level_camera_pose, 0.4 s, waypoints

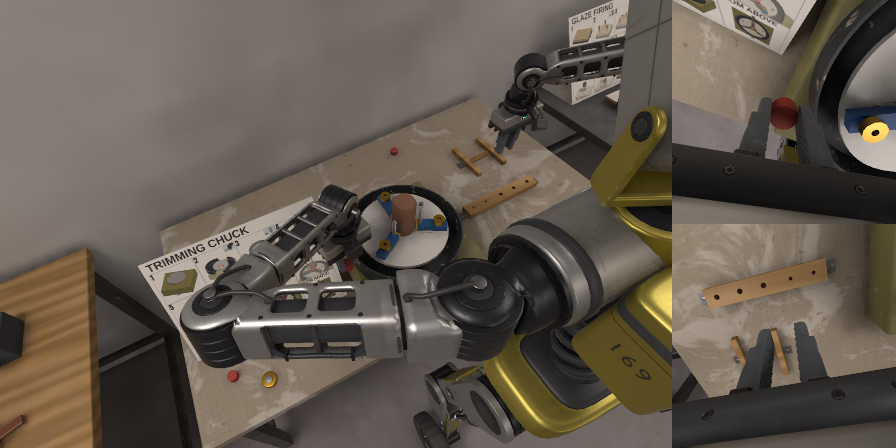R 366 672 706, 0 100 0, -91 0 -42, 22. L -56 697 401, -1 100 0, 81 1 58, 25. Base. Camera 895, -10 80 59, 99 12 0
R591668427500600500409500458022 L486674350499600500581501558025 B500500500

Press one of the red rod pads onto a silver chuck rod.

R591668427500600500410500457022 L508653378500600500588500547000
